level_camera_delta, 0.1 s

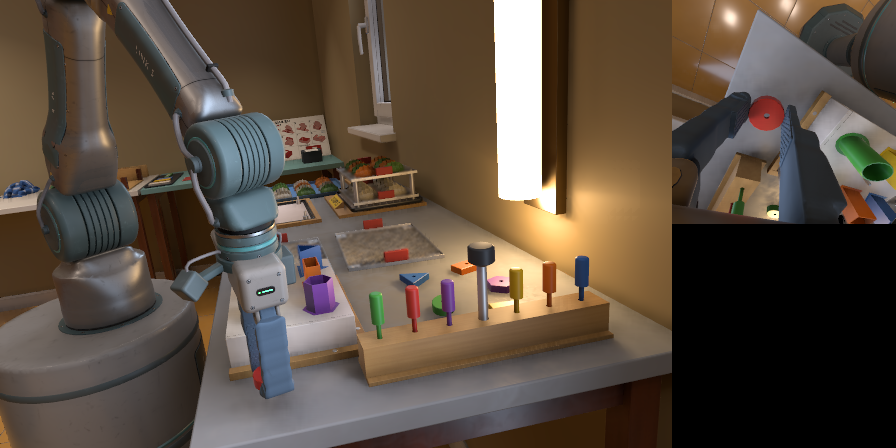R -118 291 496, -5 99 11, -38 -12 92, 42. Base. Camera 336, -3 26 96, 99 11 0

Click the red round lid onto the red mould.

R494453523500498500490 B500500500
